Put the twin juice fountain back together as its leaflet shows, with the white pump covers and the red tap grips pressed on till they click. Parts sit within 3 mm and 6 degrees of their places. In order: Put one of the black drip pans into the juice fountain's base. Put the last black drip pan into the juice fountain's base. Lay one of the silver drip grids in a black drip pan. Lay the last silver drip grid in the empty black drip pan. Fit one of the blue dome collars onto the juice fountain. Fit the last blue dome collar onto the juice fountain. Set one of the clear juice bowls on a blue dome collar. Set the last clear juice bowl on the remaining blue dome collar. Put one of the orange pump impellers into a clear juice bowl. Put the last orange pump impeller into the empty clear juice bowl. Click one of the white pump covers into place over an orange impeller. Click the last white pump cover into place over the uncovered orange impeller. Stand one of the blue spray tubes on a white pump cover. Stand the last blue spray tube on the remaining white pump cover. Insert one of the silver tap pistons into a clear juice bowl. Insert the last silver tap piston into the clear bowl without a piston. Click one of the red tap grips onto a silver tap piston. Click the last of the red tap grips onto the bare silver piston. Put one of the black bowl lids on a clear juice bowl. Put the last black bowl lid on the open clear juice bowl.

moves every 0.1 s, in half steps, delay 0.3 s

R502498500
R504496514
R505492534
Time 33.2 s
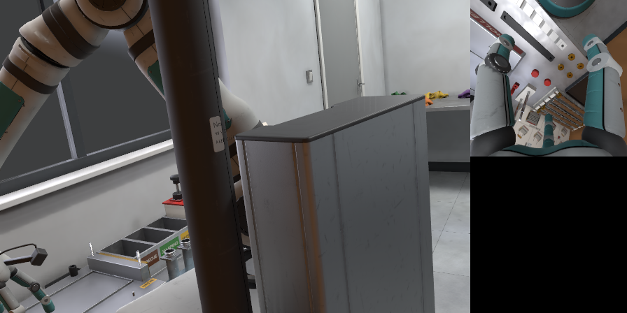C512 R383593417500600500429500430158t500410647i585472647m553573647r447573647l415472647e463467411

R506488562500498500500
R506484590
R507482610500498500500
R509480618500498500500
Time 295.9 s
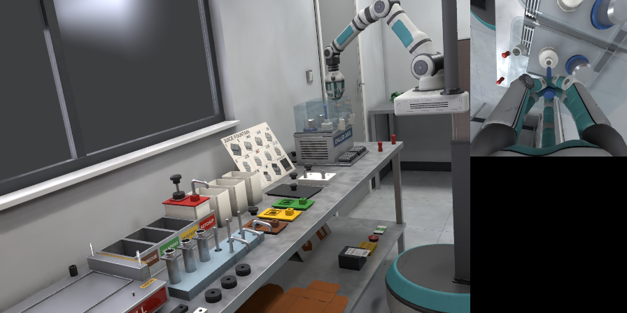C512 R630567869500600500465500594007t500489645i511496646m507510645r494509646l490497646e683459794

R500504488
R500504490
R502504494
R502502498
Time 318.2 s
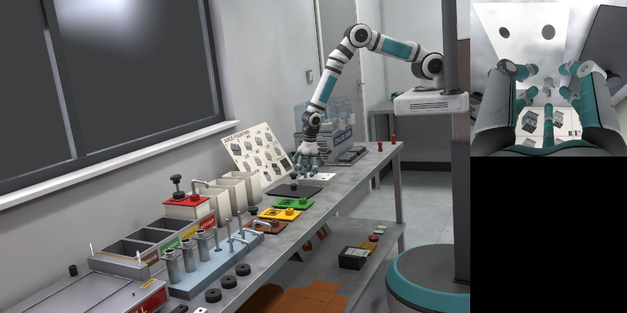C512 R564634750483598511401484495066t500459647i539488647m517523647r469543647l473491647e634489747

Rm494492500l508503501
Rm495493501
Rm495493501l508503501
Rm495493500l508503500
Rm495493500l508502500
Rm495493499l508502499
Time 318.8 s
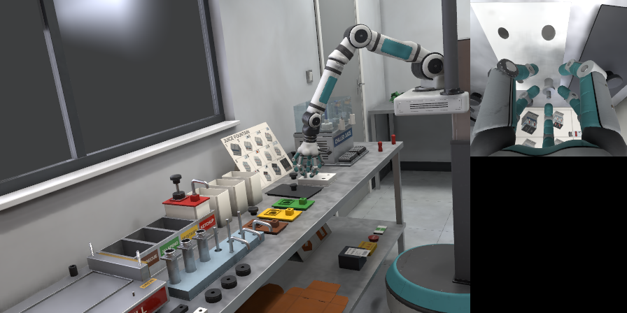C512 R564634750483598511401484495062t500459647i539488647m513518648r469543647l479493648e634489747

Rm494493499l508503499
Rl509504498
Rm492493498l509505498
Rl509505497
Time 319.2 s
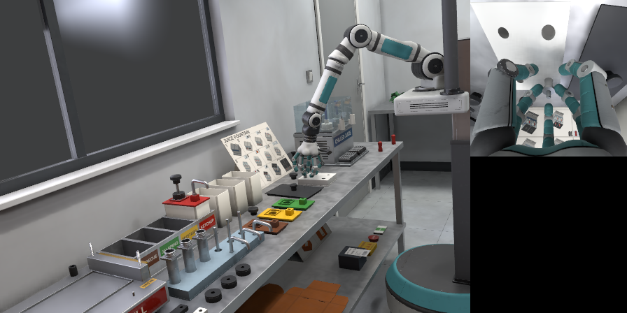C512 R564634749483598511401484495059t500459647i539488647m511514650r469543647l483494650e634489747

Rm491493496
hold
hold
R502480500
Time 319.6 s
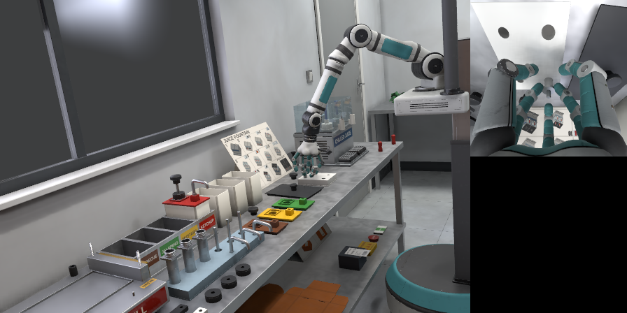C512 R564633749483598511401484495058t500459647i539488647m511513652r469543647l484494651e634489747

R504456502
R510436508
R522428515
R541422529
R559420542
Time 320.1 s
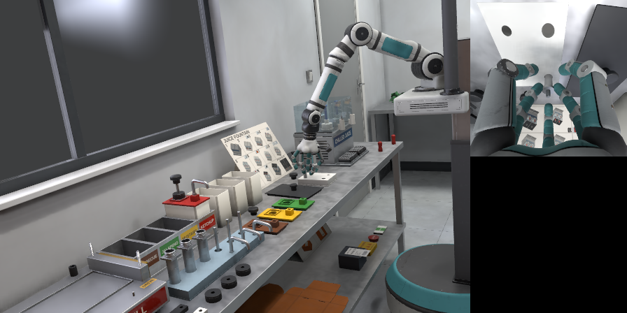C512 R564629750483598511401484495058t500459647i539488647m511513651r469543647l483493652e636486747

R569418550
R573418552
R574418554
R574416556
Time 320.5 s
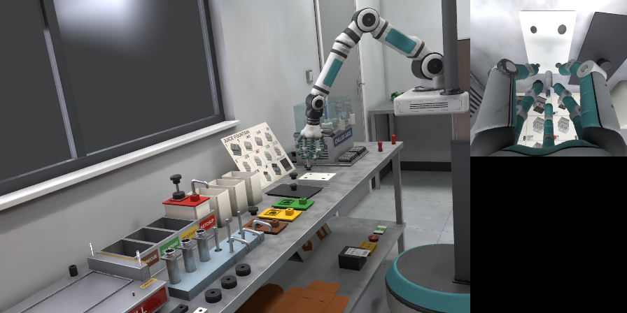C512 R572613756483598511402483495058t500459647i539488647m510513651r469543647l483493652e647472751

R576416554
R576416554
R574416556
R574418558
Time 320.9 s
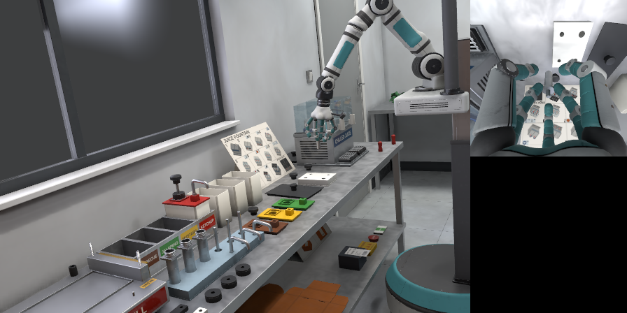C512 R588595767482598511402483495058t500459647i539488647m510513651r469543647l483493652e665456756

R576424564
R574430570
R572438578
R572446586
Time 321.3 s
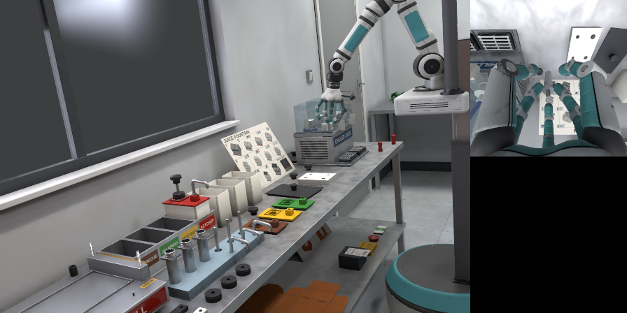C512 R603578779482598511402483495058t500459647i539488647m510513651r469543647l483493652e688447758

R569456594
R567466600
R563478606
R559486608
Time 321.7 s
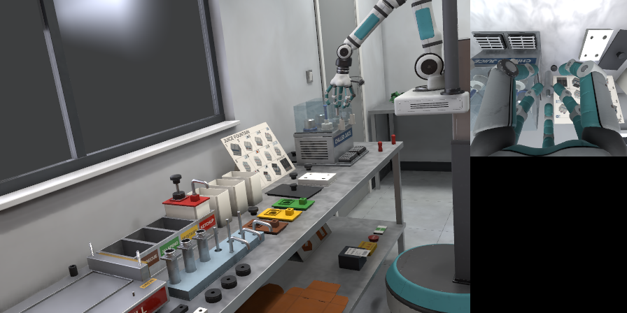C512 R621563798482598510402483495058t500459647i539488647m510513651r469543647l483493652e708443755

R553496613
R551502615
R551504615
R551504611
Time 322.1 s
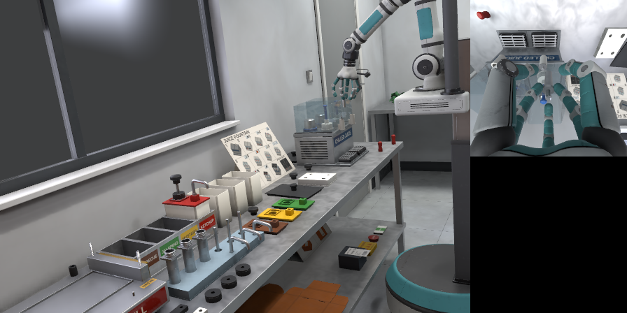C512 R633559817483598510402483495058t500459647i539488647m510513651r469543647l483493652e709443755

R545506597
R534514577
R521532549
R513550526
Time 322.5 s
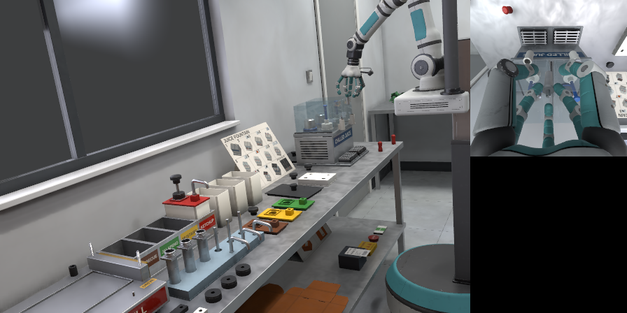C512 R643560841483598510402483495058t500459647i539488647m510513651r469543647l483493652e704444764

R506552510
R502544502
R502524498
R502506498
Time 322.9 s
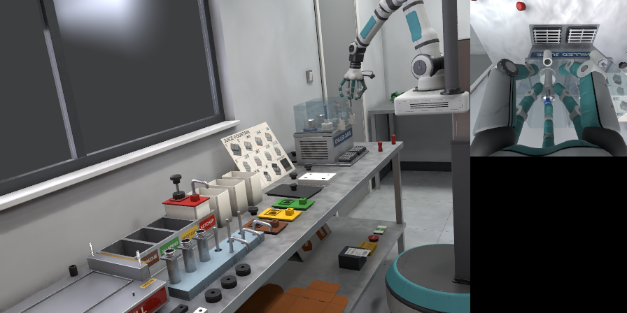C512 R649567853483598510401484495058t500459647i539488647m510513651r469543647l483493652e700446774

hold
hold
hold
hold
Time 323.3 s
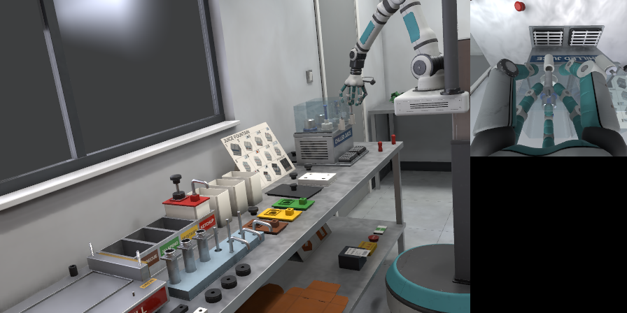C512 R649573853483598511401484495058t500459647i539488647m510513651r469543647l483493652e698448777

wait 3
R502500498
R504504496
R506508496
R508508496
R504506498
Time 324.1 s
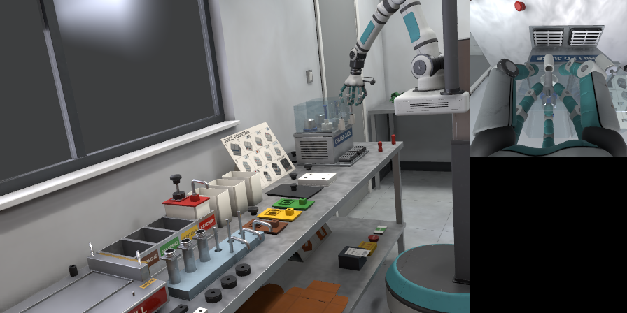C512 R649573853483598511401484495058t500459647i539488647m510513651r469543647l483493652e698448777

R502504500
R500502500
R500502500
R500502500
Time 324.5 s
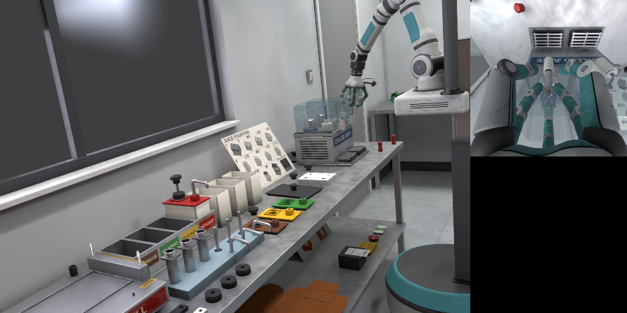C512 R649575853483598511401484495058t500459647i539488647m510513651r469543647l483493652e698448778

R502504500
R504506498
R504506498
R502504498
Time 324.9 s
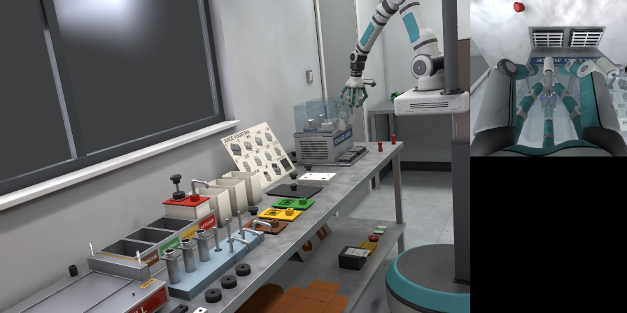C512 R649576853483598511401484495058t500459647i539488647m510513651r469543647l483493652e697448779

hold
hold
hold
R502512500
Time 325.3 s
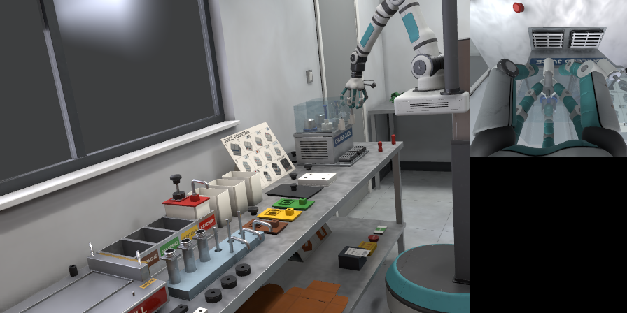C512 R649577853483598511401484495058t500459647i539488647m510513651r469543647l483493652e697448779

R502526500
R502536500
R502536498
R502528498
R502516500
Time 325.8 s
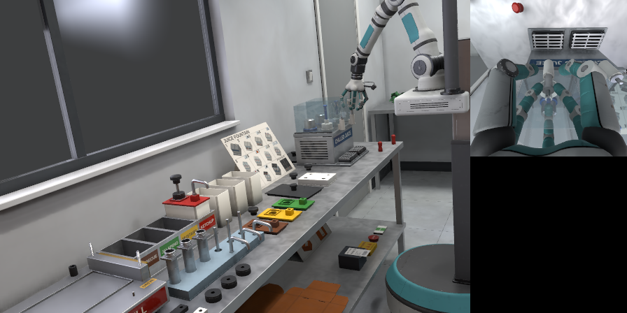C512 R649580853483598511401484495058t500459647i539488647m510513651r469543647l483493652e696449781

R502508500
Rr500499500
Rr501498500l508506496
Rr501497500
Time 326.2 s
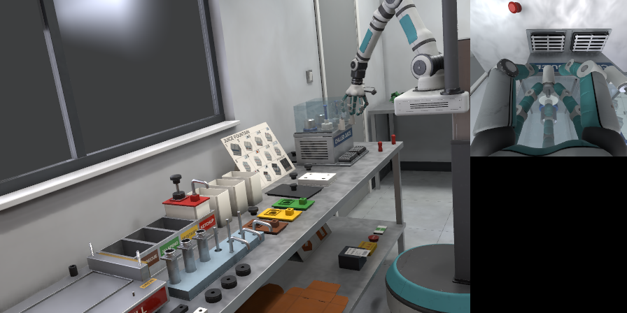C512 R649586853483598511401484495058t500459647i539488647m511513651r469544647l484493652e694451785

Rm504507500r502497500l493498500
Rr502497500l491499500
Rm504508500r503497500
Rm504508500l491499500
Rm502503499r501499501l498499499
Rm501500499r500501501l501499499
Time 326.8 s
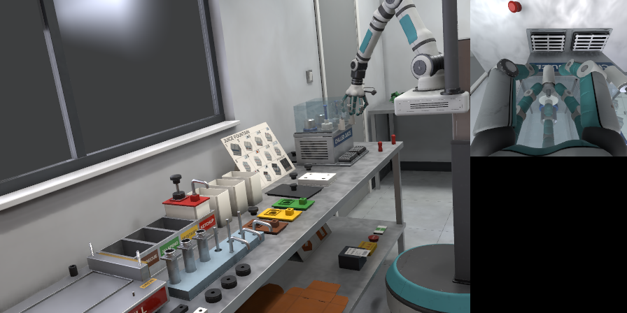C512 R649587853483598511401484495061t500459647i539488647m514517651r469542647l479492651e694451785

Rr498503501
Rr497504500l502500500
Rm499499500r497503499
Rr498501498
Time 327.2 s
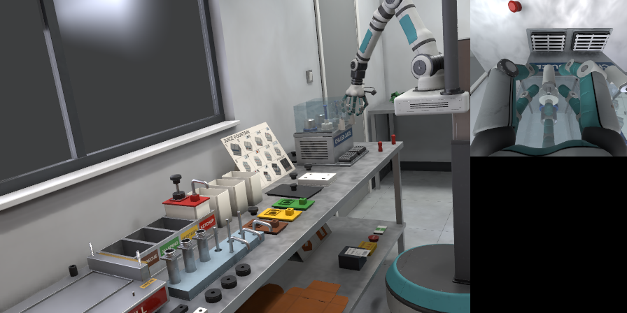C512 R649587853483598511401484495064t500459647i539488647m516521650r470542647l475491651e694451785

Rr500498498
Rr502495498
Rr504493500
R504498498r505493501
R504482498r505494503
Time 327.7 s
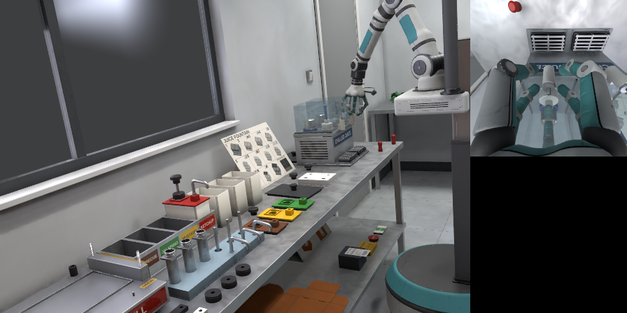C512 R649587853483598511401484495066t500459647i539488647m516520650r467545645l477491651e694451785

R504460498r505496503
R504426498r501502503
R502404498m501501498r498504500l498500498
R506406496500502500500m502503499r496505499l495499499
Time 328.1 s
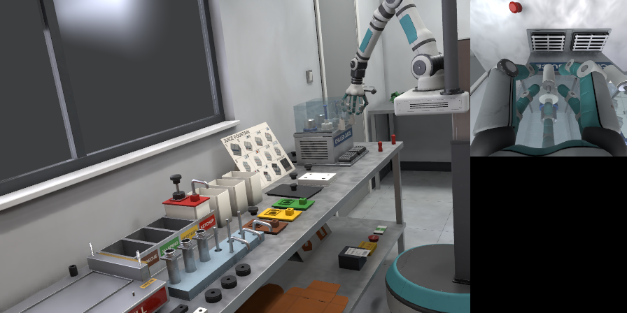C512 R649584853484598511401484495060t500459647i539488647m515520650r471538647l477491651e694451784

R514422490500506498500m502504499r497503498l494499499
R531444479500516498500m501502498l497500498
R545466471502526496500m500501498r499501499
R551492471502534496500
